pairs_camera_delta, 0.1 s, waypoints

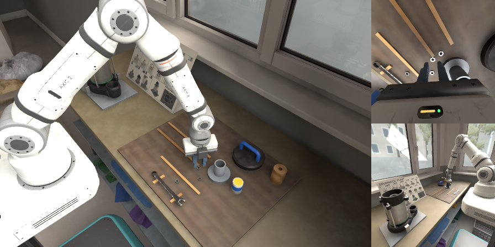R 50 144 955, 1 73 69, 98 -14 13, 21. Base. Camera 809, -1 -73 -68

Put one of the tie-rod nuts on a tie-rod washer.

position x=-1 y=+13 z=+13 rotation rx=-0.1 ry=+0.4 rz=+0.3 | base forward=+0 left=+0 turn_left=+0.0
